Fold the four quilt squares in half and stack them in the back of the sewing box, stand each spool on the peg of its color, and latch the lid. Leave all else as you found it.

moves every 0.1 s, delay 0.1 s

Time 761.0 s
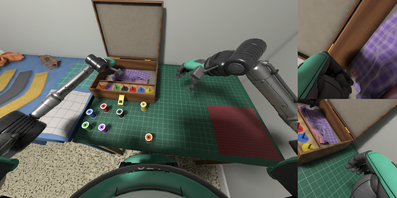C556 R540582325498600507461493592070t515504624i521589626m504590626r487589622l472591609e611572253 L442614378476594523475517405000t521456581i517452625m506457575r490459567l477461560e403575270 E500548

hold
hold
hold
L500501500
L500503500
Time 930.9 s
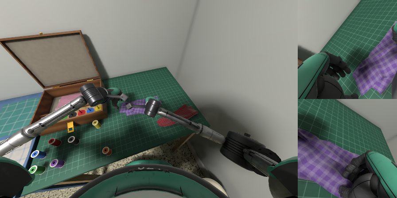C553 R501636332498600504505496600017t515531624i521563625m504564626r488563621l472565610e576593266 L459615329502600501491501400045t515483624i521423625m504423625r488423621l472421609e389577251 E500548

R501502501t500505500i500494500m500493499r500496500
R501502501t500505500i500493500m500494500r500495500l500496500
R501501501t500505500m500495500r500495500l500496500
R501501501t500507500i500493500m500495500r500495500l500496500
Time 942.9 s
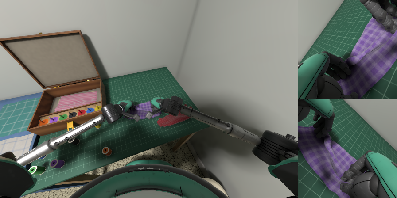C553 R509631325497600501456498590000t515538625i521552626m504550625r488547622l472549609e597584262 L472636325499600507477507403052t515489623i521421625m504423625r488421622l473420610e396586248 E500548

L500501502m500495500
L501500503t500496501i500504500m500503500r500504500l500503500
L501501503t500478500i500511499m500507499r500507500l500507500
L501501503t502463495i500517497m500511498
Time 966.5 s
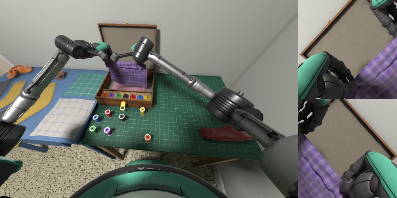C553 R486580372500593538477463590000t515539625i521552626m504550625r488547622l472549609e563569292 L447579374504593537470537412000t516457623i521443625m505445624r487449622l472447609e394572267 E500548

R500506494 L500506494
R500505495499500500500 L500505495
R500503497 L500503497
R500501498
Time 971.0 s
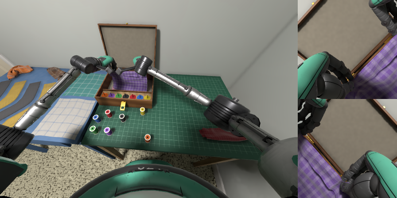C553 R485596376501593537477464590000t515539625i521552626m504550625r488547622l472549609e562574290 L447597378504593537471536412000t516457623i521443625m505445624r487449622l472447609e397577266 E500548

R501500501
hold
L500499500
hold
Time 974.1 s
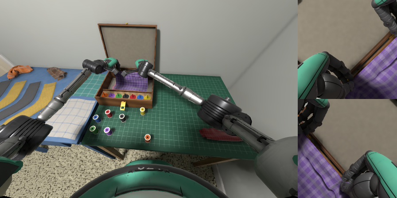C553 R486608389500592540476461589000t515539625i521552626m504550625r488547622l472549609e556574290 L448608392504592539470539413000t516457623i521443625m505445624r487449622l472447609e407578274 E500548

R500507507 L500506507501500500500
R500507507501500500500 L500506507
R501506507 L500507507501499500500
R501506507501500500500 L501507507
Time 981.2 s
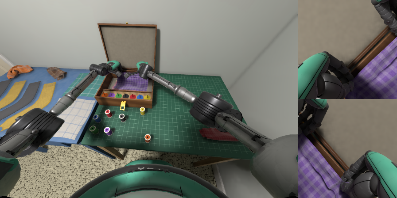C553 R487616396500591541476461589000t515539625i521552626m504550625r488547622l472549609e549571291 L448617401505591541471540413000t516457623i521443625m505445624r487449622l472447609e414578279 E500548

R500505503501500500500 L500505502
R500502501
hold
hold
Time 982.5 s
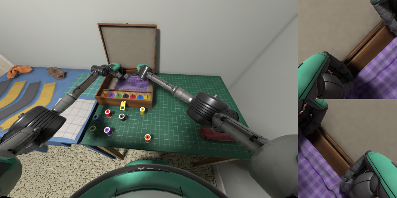C553 R487621394500594534479467592000t515539625i521552626m504550625r488547622l472549609e546571291 L448622399504594533468533411000t516457623i521443625m505445624r487449622l472447609e415576281 E500548

R500503494494501501500e501495502 L500503496494501500500
R500503493494501500500e501494503 L500503495494501500500
R500503494494501500500e501494503 L500503495494501501500
R499504493494501501500e501496503 L499503495494501501500
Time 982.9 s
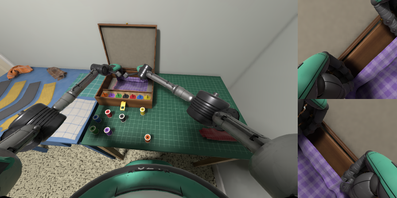C553 R486623391500597525481476595000t515539625i521552626m504550625r488547622l472549609e546570292 L448624397503597525467524409000t516457623i521443625m505445624r487449622l472447609e415575282 E500548

R500502494494501501500 L500502495494501500500
R500502493494500500500 L500502495494501500500
R500503493494500500500 L500502494494501501500
R499502493494501500500 L500502494494501501500
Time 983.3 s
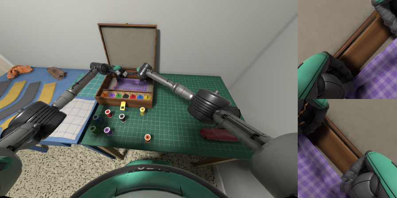C553 R486625388499599516482484597000t515539625i521552626m504550625r488547622l472549609e546569292 L448625394503599516465516408000t516457623i521443625m505445624r487449622l472447609e416573284 E500548

R499502493493501500500e498494502 L500502495494501500500
R500502493494501501500e501493504 L499502495494501500500
R501501494495501501500 L500501495495501500500
R500501495495501500500 L500501496496500500500
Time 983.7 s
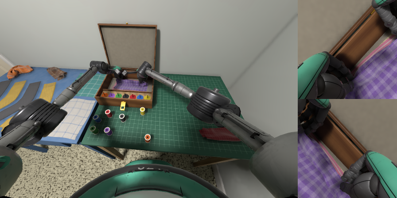C553 R486626385498600507483492598000t515539625i521552626m504550625r488547622l472549609e546567293 L448626392502600507464507407000t516457623i521443625m505445624r487449622l472447609e417572285 E500548

R500501496496500500500 L499500496496500501500
R500501497497500500500 L499500497
L500500499499500500500
hold
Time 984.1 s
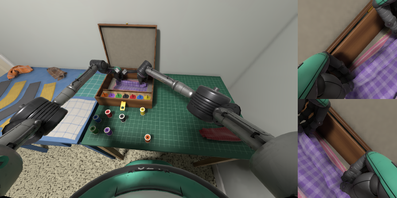C553 R486627383498600502484498599000t515539625i521552626m504550625r488547622l472549609e545566294 L448627390502600503464503407000t516457623i521443625m505445624r487449622l472447609e417572286 E500548

hold
hold
R500499499 L500500499499500500500
R500500498499500500500e503498502 L499501498
R500501498e502496503 L499501498498501500500
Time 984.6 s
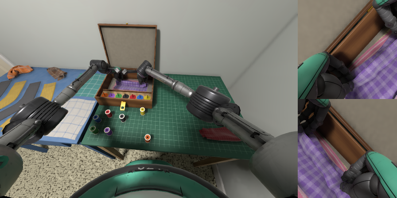C553 R486626383498600502484498599000t515539625i521552626m504550625r488547622l472549609e546566294 L448627390502600501464502407000t516457623i521443625m505445624r487449622l472447609e417572286 E500548

R500501498498500500500e501496502 L500502497
R500502497497500500500e500496501 L500501497498500500500
R500503496497500500500e500497501 L499503496496500500500
R500502496497500501500e500496501 L500502496496500500500
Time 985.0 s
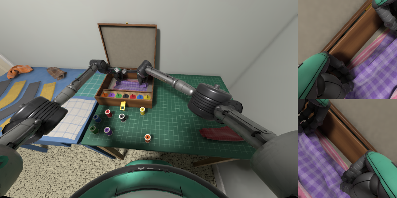C553 R486627382498600498484502599000t515539625i521552626m504550625r488547622l472549609e546564295 L447628389502600498463499407000t516457623i521443625m505445624r487449622l472447609e417571286 E500548

R501502496497500501500e501496502 L500502496497500501500
R500502496497499500500e500496501 L500502496497500501500
R500502496497499500500e499497502 L500503496497500500500
R500502497497500500500e499497501 L500502496497500500500
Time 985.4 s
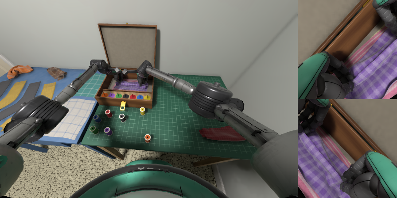C553 R485628380497600494484505599000t515539625i521552626m504550625r488547622l472549609e546563295 L447629387501600494463494407000t516457623i521443625m505445624r487449622l472447609e418571287 E500548

R500502497497500500500e499497501 L500501497497500500500
Re499497501 L500501498
R500500499499500500500 L500500498499500500500
hold
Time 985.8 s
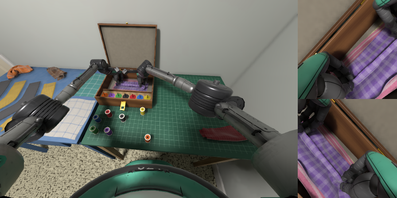C553 R485629379497600491483509598000t515539625i521552626m504550625r488547622l472549609e545562296 L447630386501599490463491408000t516457623i521443625m505445624r487449622l472447609e418571287 E500548

R500500499 L500500500
L500500500
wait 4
R501499500 L500499501
R501498501e501495502 L500498501
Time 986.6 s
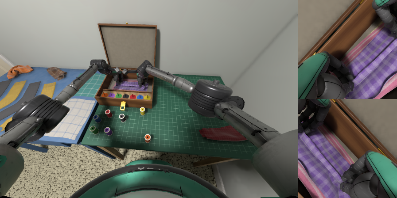C553 R485629379497599490483509598000t515539625i521552626m504550625r488547622l472549609e545562296 L447630385501599489463490408000t516457623i521443625m505445624r487449622l472447609e419570287 E500548

R500497502e500493502 L500497502
R500496503501500500500e500494502 L500496503501500500500
R500496503e500496502 L500495503
R501496503501500500500e500497501 L500495504501500500500
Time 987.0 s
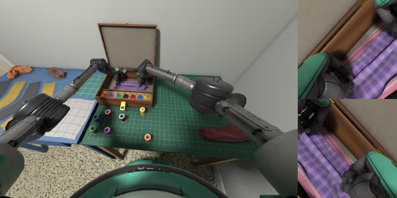C553 R485628380497600491483508598000t515539625i521552626m504550625r488547622l472549609e545559297 L447629387501600490463491407000t516457623i521443625m505445624r487449622l472447609e419570288 E500548

R500495503501500500500 L500495504501500500500
R500495503501500500500 L500494504502500500500
R501496503501500500500 L500495504
R501496504 L500495504501500500500
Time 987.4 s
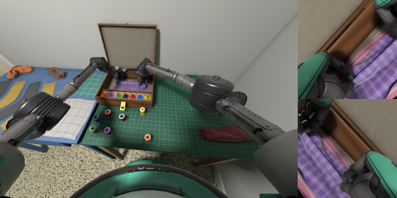C553 R485626381497600492483507598000t515539625i521552626m504550625r488547622l472549609e545558297 L447627388501600492463493407000t516457623i521443625m505445624r487449622l472447609e420569289 E500548

R501495504501500500500 L501494504501500500500
R501495503 L501495504501500500500
R501496503501501500500 L500495504501500500500
R500497503 L500495503501500500500
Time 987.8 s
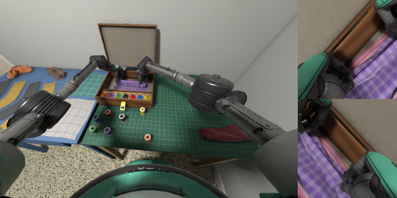C553 R486624383497600493484506598000t515539625i521552626m504550625r488547622l472549609e544557297 L448625390501600493463494407000t516457623i521443625m505445624r487449622l472447609e421568290 E500548

R500497502501500500500 L500496503501500500500
hold
hold
L500499500
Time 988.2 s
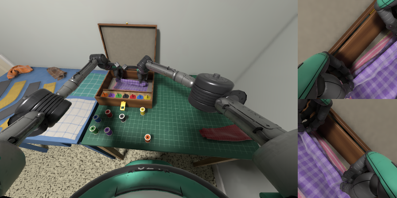C553 R486624384497600495484505599000t515539625i521552626m504550625r488547622l472549609e544557297 L448623391501600494463495407000t516457623i521443625m505445624r487449622l472447609e421567290 E500548

hold
hold
L500500498
R500499498 L500500496
R500499496 L499500495501500500500
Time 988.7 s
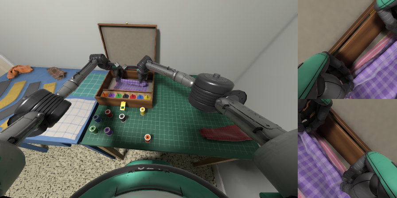C553 R486624383497600495484505599000t515539625i521552626m504550625r488547622l472549609e544557297 L448623391501600494463495407000t516457623i521443625m505445624r487449622l472447609e420568289 E500548

R500500495501500499500 L499499494
R500500496 L500499495
R500500497 L499500497
R500502499500499500500 L500502499500500499500
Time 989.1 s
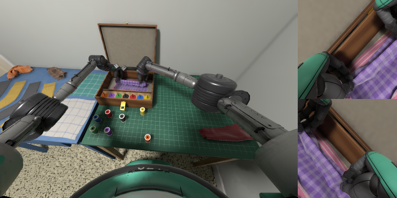C553 R486624382498600496484504599000t515539625i521552626m504550625r488547622l472549609e547558297 L447623389501600495463496407000t516457623i521443625m505445624r487449622l472447609e418569288 E500548

R500504501 L500504501501500499500
R500506501501500500500 L500505502
R500507501 L500507503501500500500
R501506502501500500500 L500507503
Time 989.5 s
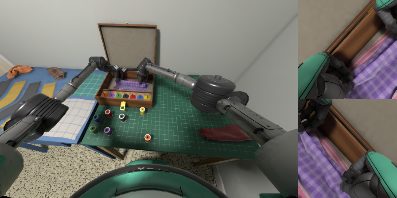C553 R486626382498600496483503599000t515539625i521552626m504550625r488547622l472549609e546558297 L447625390502600496463497407000t516457623i521443625m505445624r487449622l472447609e418570287 E500548

R500505502 L500506503501500500500
R500505502 L500505503
R501505502501500500500 L500505503
R500505503 L500504504501500500500
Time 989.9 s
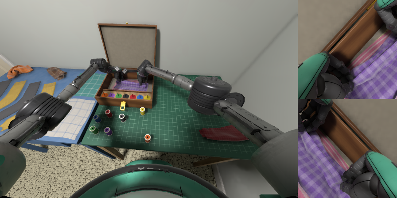C553 R486629383498600497483502599000t515539625i521552626m504550625r488547622l472549609e543560296 L448628391502600497463498407000t516457623i521443625m505445624r487449622l472447609e421570289 E500548

R500505503 L500504504
R500504502501500500500 L500504503
R501504502 L500504502501500500500
R501503501 L500503502
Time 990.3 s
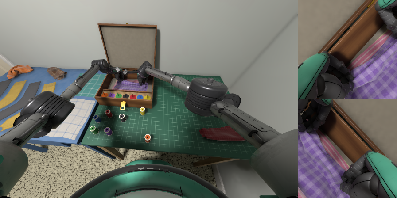C553 R486631385498600498483501599000t515539625i521552626m504550625r488547622l472549609e541560295 L448630393502600498463499407000t516457623i521443625m505445624r487449622l472447609e423569290 E500548

R500502501 L500502501
L500500501
R500500500
hold
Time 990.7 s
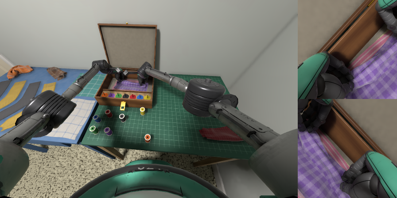C553 R486631385498600498483501599000t515539625i521552626m504550625r488547622l472549609e539560295 L448631393502600498463499407000t516457623i521443625m505445624r487449622l472447609e424569290 E500548

hold
L500498499
L500497499
R500499499 L499495499
R500499498 L500493499499500501500
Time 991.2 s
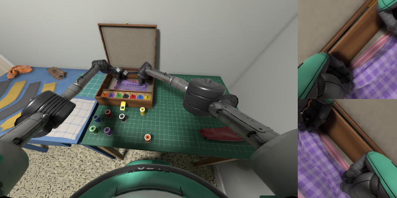C553 R486631385498600498483501599000t515539625i521552626m504550625r488547622l472549609e540560295 L448630393502600498463499407000t516457623i521443625m505445624r487449622l472447609e423569290 E500548

R500500498499500500500 L500492498
R501500498 L500492497
R500499498 L499493496499500500500
R501499498 L499494496
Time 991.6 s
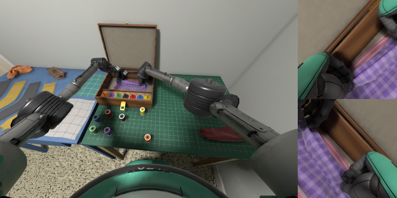C553 R486631384498600498483502599000t515539625i521552626m504550625r488547622l472549609e541560295 L448627392501600497463498407000t516457623i521443625m505445624r487449622l472447609e421569289 E500548

R500499498499500500500 L499495496
R500500497 L499496495
R500499497 L499496493
R501499496 L499497491e488501494
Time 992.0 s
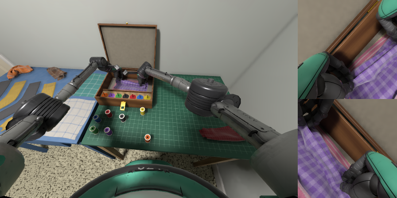C553 R485631383498600497483503599000t515539625i521552626m504550625r488547622l472549609e542560296 L447625389501600497463498407000t516457623i521443625m505445624r487449622l472447609e418570287 E500548

R501498496 L499498490
R500499496 L498498490
R500499497 L498498491
R500499498 L499499492
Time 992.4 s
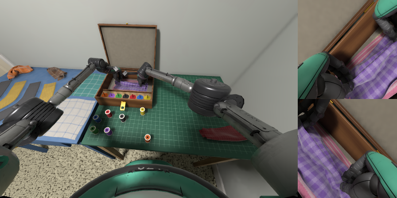C553 R485631382498600497483503599000t515539625i521552626m504550625r488547622l472549609e544561296 L447625386501600497463498407000t516457623i521443625m505445624r487449622l472447609e414571285 E500548

R501499499
L499501498
L500504501
L500507503
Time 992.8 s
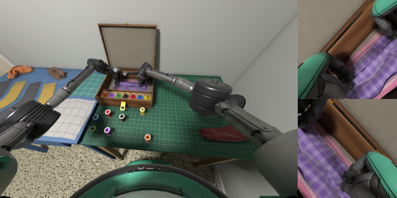C553 R486631381498600497483503599000t515539625i521552626m504550625r488547622l472549609e545561296 L447625384502600497463498407000t516457623i521443625m505445624r487449622l472447609e412572283 E500548

L500507504
L500506504
L501505505
L501504505
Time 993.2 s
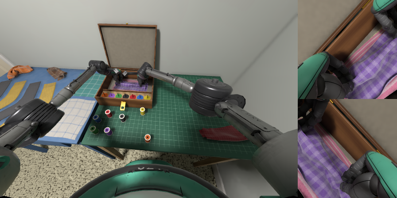C553 R486631381498600497483503599000t515539625i521552626m504550625r488547622l472549609e545561296 L447628386502600497463497407000t516457623i521443625m505445624r487449622l472447609e415572285 E500548

L501504505
L501504506
L501503507
L502503507
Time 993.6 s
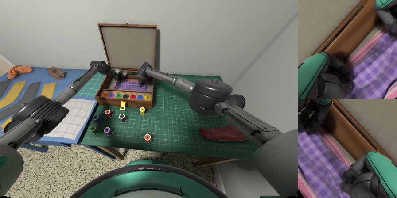C553 R486631381498600497483503599000t515539625i521552626m504550625r488547622l472549609e545561296 L447630389501600497463497407000t516457623i521443625m505445624r487449622l472447609e418571286 E500548

L502502507
L502502506
L501501505
L500500503
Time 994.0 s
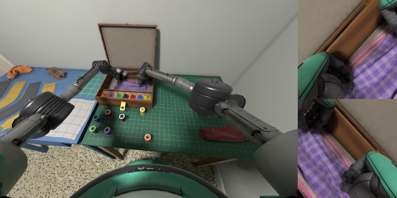C553 R486631381498600497483503599000t515539625i521552626m504550625r488547622l472549609e545561296 L448631392502600497463497407000t516457623i521443625m505445624r487449622l472447609e423569290 E500548

hold
L500499500
hold
L500500500
hold
R500500499
L499499499
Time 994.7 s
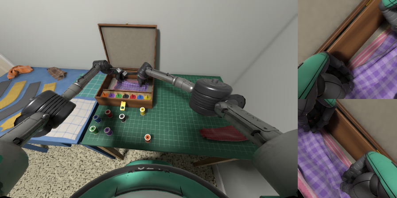C553 R485631381498600497483503599000t515539625i521552626m504550625r488547622l472549609e545561296 L448631392501600497463498407000t516457623i521443625m505445624r487449622l472447609e424569290 E500548

L499499498
R500499498 L499500496499499500500
R500499497 L499500495
R500500497 L499500495
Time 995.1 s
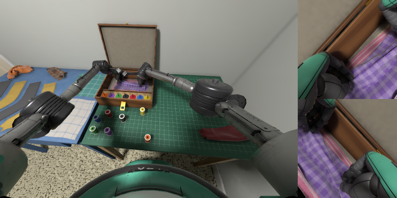C553 R485630381498600497483503599000t515539625i521552626m504550625r488547622l472549609e546561296 L448631391501600496464497407000t516457623i521443625m505445624r487449622l472447609e422570289 E500548

R500500497499500500500 L499499494
R500499497 L499499494499500500500
R500499497499501500500 L499500493
R501499497 L499500494
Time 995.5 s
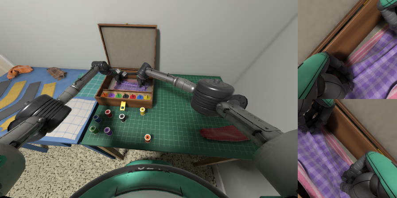C553 R485630379498600496484504599000t515539625i521552626m504550625r488547622l472549609e547561296 L448631389501600495464496407000t516457623i521443625m505445624r487449622l472447609e420571287 E500548

R500499496 L499499494499500500500
R500499496 L499499494
R500499496 L499500493
R500499496 L499499494
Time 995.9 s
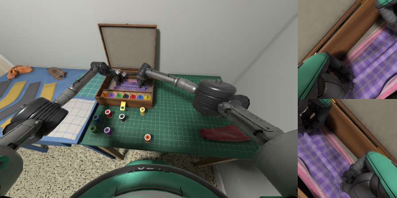C553 R485630378498600495484504599000t515539625i521552626m504550625r488547622l472549609e548561296 L447631386501600494464495407000t516457623i521443625m505445624r487449622l472447609e417572285 E500548

R500499496 L499498494
R500499496 L500498494
R500498496 L500498494
R500498496 L499498494
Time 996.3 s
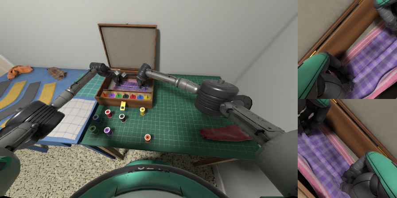C553 R485630376498600496484504599000t515539625i521552626m504550625r488547622l472549609e550562296 L447630383501600494464495407000t516457623i521443625m505445624r487449622l472447609e414573283 E500548

R500498496 L499498495
R500499497 L500498496
L500499497
hold
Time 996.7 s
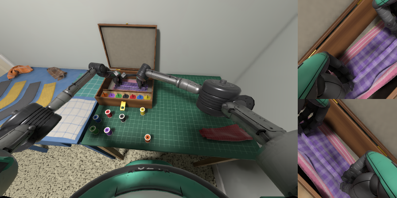C553 R485629375498600495484504599000t515539625i521552626m504550625r488547622l472549609e552562296 L447630381501600494464495407000t516457623i521443625m505445624r487449622l472447609e412574281 E500548

hold
R500499499
hold
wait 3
R500496502501499500500 L500495501502500500500
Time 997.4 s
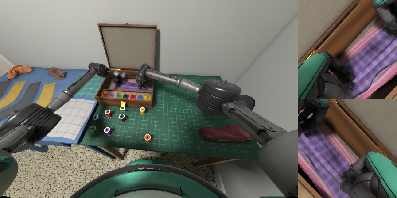C553 R485629375498600495484504599000t515539625i521552626m504550625r488547622l472549609e552562296 L447630381501600494464495407000t516457623i521443625m505445624r487449622l472447609e412574281 E500548

R501492504503498500500e503494504 L500490502503499500500
R501486507505498500500 L500485503505498500500
R501482508506498499500 L500480504507498500500
R502478508508497499500 L500475503509498499500
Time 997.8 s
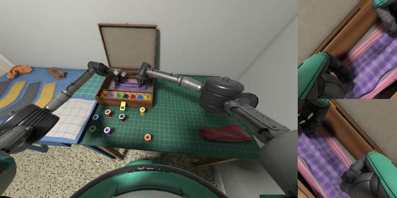C553 R485625377498600501482499598000t515539625i521552626m504550625r488547622l472549609e554559297 L447625382502600500466501406000t516457623i521443625m505445624r487449622l472447609e409574280 E500548

R502475506509496499500 L500472502509497499500
R501474503509496500500 L500472500509497500500
R501473500508498500500 L500471499508498500500e487495493
R500472498507499500500 L500471497507499499500
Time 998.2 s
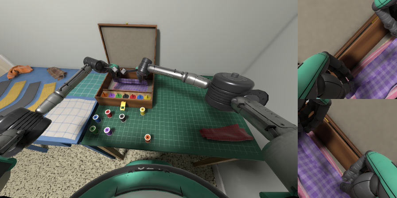C553 R486614380499599514477486596000t515539625i521552626m504550625r488547622l472549609e560556298 L447613384502599514469514406000t516457623i521443625m505445624r487449622l472447609e404573276 E500548

R499472496506500499500 L499471496506500499500
R499472494505500499500e510489502 L498472494505501500500
R499471492505500500500e511488502 L499472493505500500500
R500472491505500500500e511490501 L500472491506500500500
